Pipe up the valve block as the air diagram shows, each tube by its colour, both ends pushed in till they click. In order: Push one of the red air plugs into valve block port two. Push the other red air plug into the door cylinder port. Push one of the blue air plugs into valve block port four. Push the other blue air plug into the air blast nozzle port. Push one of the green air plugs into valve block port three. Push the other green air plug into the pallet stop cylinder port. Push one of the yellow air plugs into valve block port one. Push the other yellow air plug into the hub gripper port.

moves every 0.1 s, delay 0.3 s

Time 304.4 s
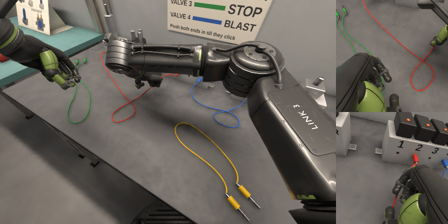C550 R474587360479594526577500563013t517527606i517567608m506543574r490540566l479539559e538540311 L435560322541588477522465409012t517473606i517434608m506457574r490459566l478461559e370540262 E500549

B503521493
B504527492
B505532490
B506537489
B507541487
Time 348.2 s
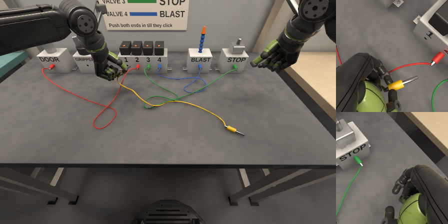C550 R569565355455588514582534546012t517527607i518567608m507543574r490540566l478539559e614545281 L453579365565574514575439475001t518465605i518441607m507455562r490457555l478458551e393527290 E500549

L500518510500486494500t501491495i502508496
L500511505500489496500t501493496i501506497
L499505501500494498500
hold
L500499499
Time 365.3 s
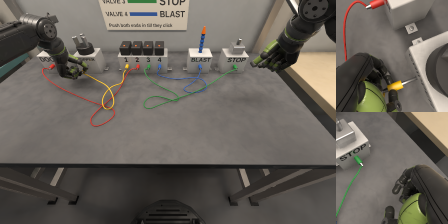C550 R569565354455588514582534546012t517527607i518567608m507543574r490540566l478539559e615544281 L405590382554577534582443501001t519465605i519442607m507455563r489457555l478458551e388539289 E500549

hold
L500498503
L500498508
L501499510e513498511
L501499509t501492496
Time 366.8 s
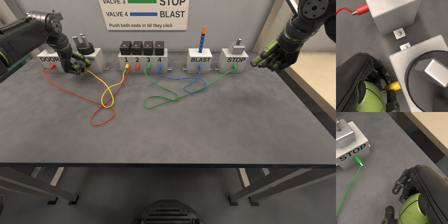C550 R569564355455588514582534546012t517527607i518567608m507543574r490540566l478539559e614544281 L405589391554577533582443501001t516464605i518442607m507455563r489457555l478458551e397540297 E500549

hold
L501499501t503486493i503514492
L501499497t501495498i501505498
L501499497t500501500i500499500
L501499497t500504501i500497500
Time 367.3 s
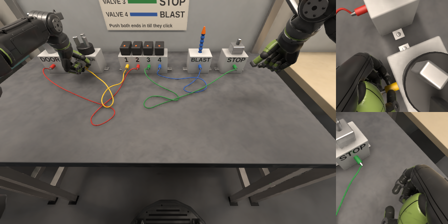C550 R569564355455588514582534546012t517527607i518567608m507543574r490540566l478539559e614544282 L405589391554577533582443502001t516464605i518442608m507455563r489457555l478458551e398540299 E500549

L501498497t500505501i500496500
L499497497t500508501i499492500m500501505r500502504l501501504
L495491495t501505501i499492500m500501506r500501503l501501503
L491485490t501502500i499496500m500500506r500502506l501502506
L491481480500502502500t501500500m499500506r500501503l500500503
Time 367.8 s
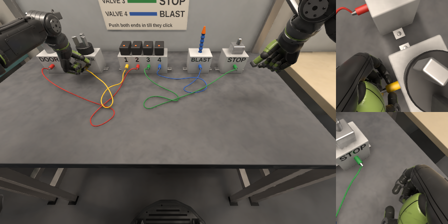C550 R569565354455588514582534546012t517527607i518567608m507543574r490540566l478539559e615544281 L405589390554577534582443501007t516469606i518438608m507455563r489457556l478458551e396539296 E500549

L493480471500504503500i500501500m499500505l500500503
L494479463500505504500i500501500m500501504r500500502e473486471
L494477460500506505500m500500502l500500502
L493477462500507505500r500500502
L492480467500507505500r500500502l501500501
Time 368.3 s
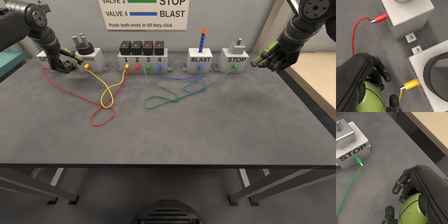C550 R569564354455588514582534546012t517527607i518567608m507543574r490540566l478539559e615544281 L401581380552579532584445498013t517473607i517433608m506456573r490459562l478460557e389536289 E500549

L493483473500507505500r500500502
L494485479500507505500
L496489485500506504500r500501501l500501501
L497493490500504503500
L499496495500502502500
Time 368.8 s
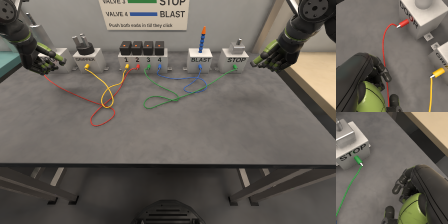C550 R569565355455588514582534546012t517527607i518567608m507543574r490540566l478539559e615544281 L397571363548584527588454487013t517473607i517433608m506456574r490459565l478460559e377532274 E500549

L500498498r500500501l501500500
hold
hold
hold
hold
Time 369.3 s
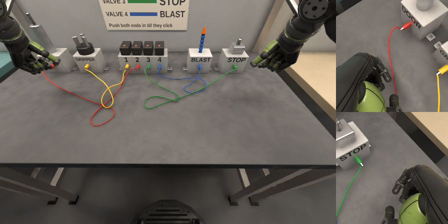C550 R569565355455588514582534546012t517527607i518567608m507543574r490540566l478539559e615544281 L396569359545586524589458483013t517473607i517433608m506456574r490460566l479461559e375532270 E500549

hold
hold
hold
hold
hold
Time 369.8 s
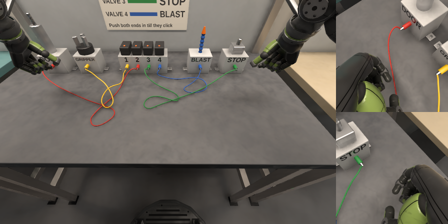C550 R569565355455588514582534546012t517527607i518567608m507543574r490540566l478539559e615544281 L396569359546586524589458483013t517473607i517433608m506456574r490460566l479461559e375532270 E500549

done
